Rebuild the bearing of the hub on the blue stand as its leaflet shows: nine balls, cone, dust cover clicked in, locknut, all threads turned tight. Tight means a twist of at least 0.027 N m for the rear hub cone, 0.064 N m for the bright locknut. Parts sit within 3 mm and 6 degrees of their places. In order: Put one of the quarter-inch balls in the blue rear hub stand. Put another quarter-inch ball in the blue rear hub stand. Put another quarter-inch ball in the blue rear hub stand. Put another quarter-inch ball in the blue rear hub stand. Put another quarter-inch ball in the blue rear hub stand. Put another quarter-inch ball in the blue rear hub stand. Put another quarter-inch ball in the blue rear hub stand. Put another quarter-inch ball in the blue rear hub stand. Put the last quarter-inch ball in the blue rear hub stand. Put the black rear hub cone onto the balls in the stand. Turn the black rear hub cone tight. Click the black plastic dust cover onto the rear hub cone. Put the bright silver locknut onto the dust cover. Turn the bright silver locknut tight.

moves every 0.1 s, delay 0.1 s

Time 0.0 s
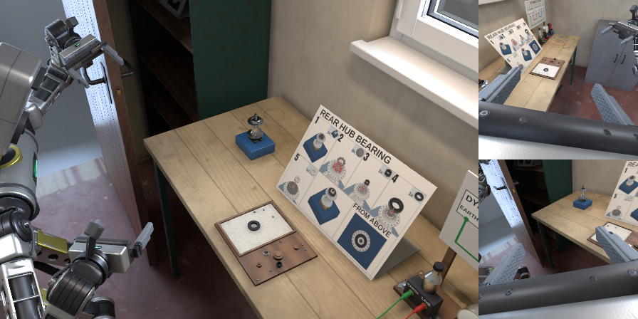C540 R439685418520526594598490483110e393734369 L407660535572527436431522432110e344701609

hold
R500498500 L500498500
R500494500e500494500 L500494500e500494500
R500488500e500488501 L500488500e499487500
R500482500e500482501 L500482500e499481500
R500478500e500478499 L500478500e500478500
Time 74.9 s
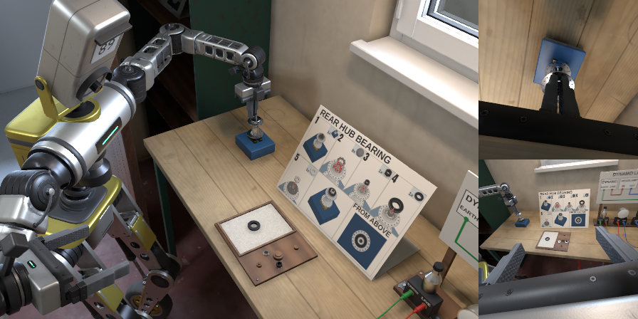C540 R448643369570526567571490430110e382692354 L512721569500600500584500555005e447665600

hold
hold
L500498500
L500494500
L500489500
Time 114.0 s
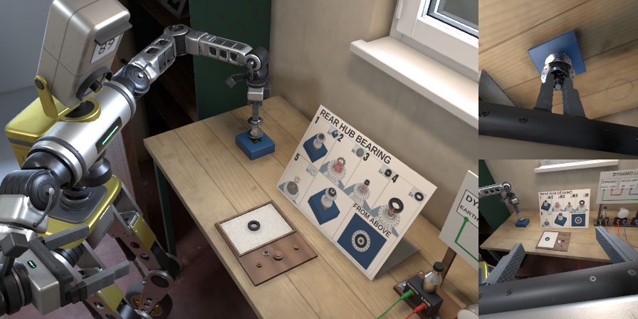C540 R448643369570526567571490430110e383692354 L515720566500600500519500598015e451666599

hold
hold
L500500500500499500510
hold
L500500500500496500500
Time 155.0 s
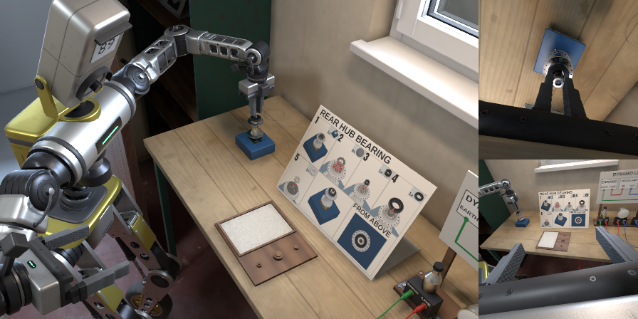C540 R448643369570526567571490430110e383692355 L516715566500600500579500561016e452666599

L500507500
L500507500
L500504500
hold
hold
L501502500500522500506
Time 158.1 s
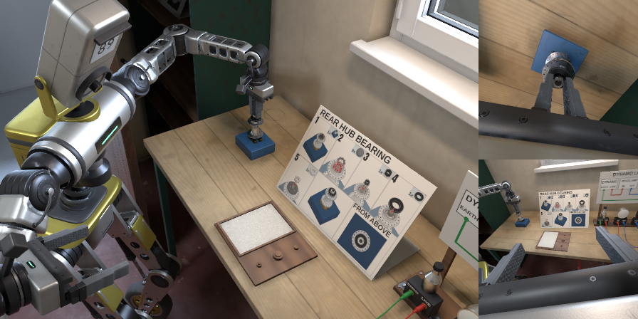C540 R447643369570526567571490430110e383692355 L515718566500600500443500582017e451666599

L501502500500554500500
L501502500500550500500
L501502500500531500500
L501502500500512500500
hold
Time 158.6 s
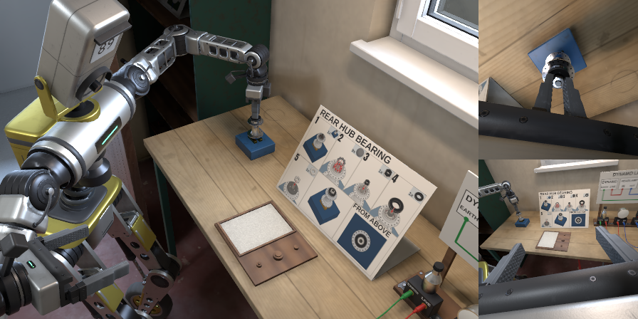C540 R448643369570526567571490430110e383692355 L515718566500600500526500597017e451666599

hold
L501502500500500500510
hold
hold
hold
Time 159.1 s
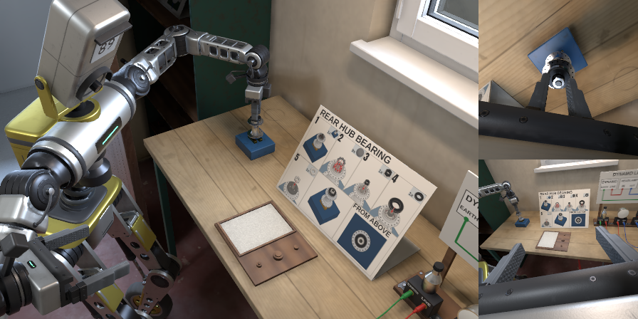C540 R448643369570526567571490430110e383692355 L516719566500600500528500596027e451666599

L500499500500496500500
L500500500500477500500
L500500500500458500500
L500500500500449500500
L500499500500447500500
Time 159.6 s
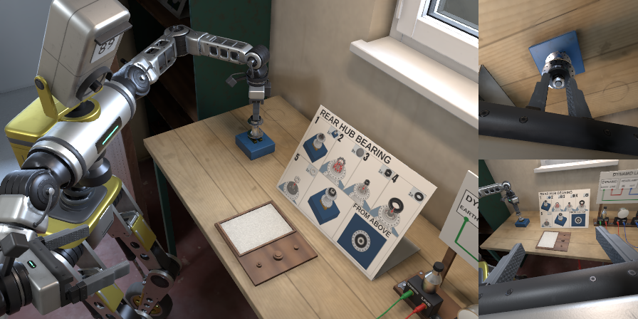C540 R448643369570526567571490430110e383692354 L515718566500600500495500600027e451666599

L500500500500447500500
L500500500500447500500
L500500500500447500500
L500500500500448500500
L500500500500448500500
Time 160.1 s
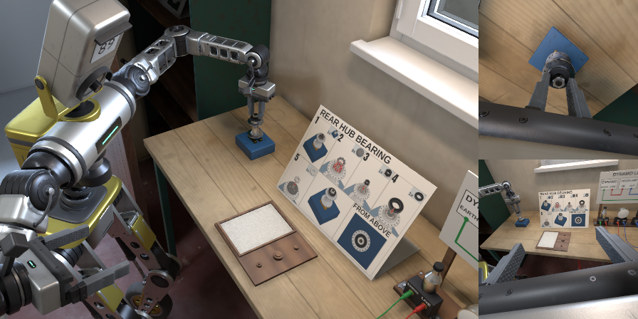C540 R448643369570526567571490430110e383692354 L516718566500600500413500549027e451666599

L500500500500447500500
L500500500500447500500
L500500500500447500500
L500500500500447500500
L500500500500447500500
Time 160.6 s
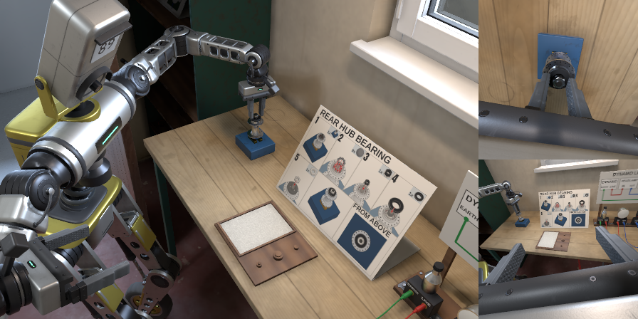C540 R448643369570526567571490430110e383692354 L516718566500600500412500452027e452666599

L500500500500447500500
L500500500500448500500
L500500500500448500500
L500499500500447500500
L500499500500447500500
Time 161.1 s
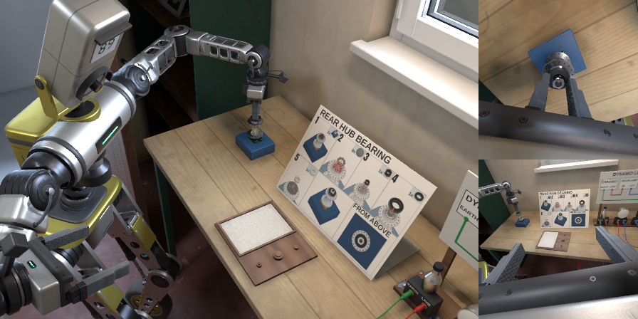C540 R448643369570526567571490430110e383692355 L515718566500600500493500400027e451666599

L500500500501447500500
L500500500501447500500
L500500500500447500500
L500500500500447500500
L500500500500447500500
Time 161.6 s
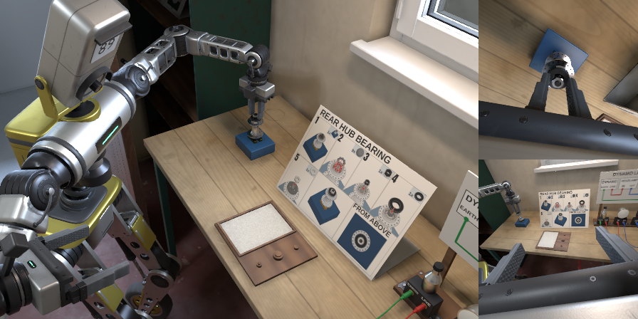C540 R448643369570526567571490430110e383692354 L515718566500600500581500441027e451666599

L500500500500448500500
L499500500500451500500
L499500500500469500500
L500500500
hold
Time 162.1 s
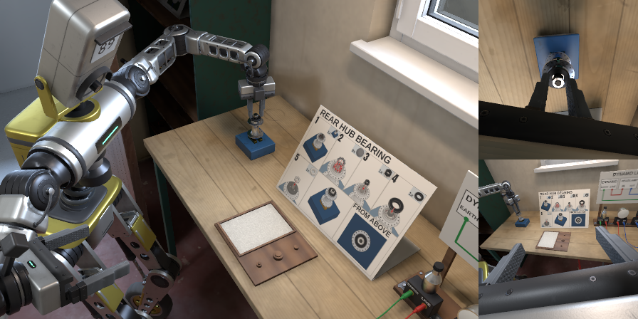C540 R448643369570526567571490430110e383692355 L515718566500600500597500523027e451666599

hold
L500500500500500500486
hold
hold
hold
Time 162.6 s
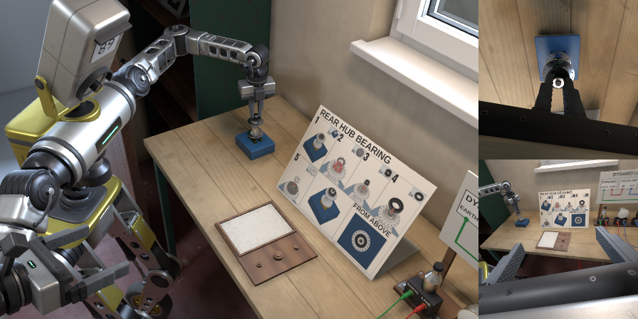C540 R448643369570526567571490430110e383692355 L515718566500600500597500524016e451666599

L500500500500512500500
L500500500500533500500
L500500500500548500500
L500500500500552500500
L500500500500553500500
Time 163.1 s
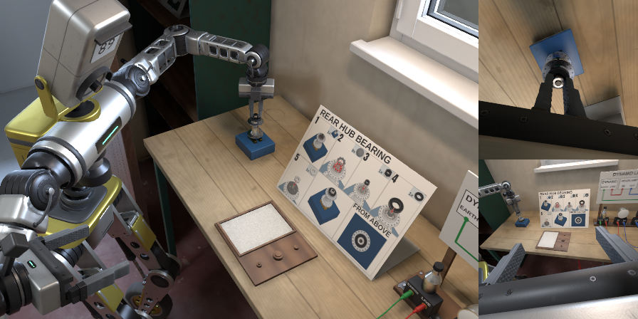C540 R448643369570526567571490430110e383692355 L515718566500600500598500481017e451666599

L500500500500553500500
L500500500500553500500
L500500500500553500500
L500500500500553500500
L500500500500553500500
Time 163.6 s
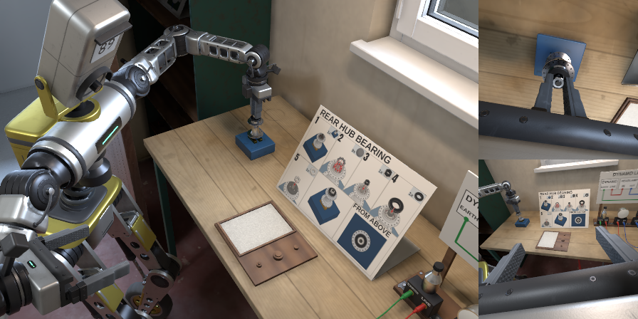C540 R448643369570526567571490430110e383692355 L515718566500600500537500407017e451666599

L500500500500553500500
L500500500500553500500
L500500500500553500500
L500500500500553500500
L500500500500552500500
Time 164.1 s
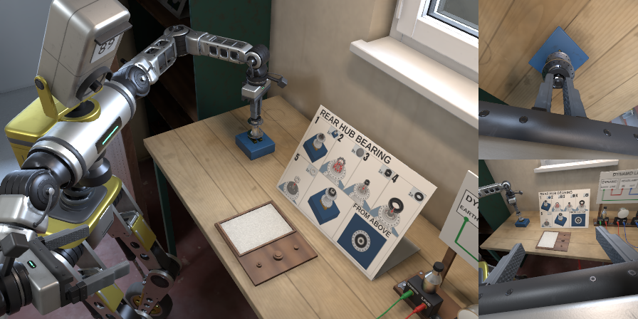C540 R448643369570526567571490430110e383692355 L515718566500600500441500419017e451666599

L500500500500552500500
L500500500500553500500
L500500500500553500500
L500500500500553500500
L500500500500553501500
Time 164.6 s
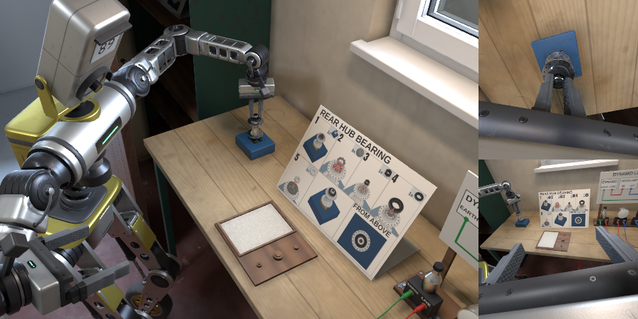C540 R448643369570526567571490430110e383692355 L515718566500600500400500507017e451666599

L500500500500553501500
L500500500500553500500
L500500500500553500500
L500500500500553500500
L500500500500553500500
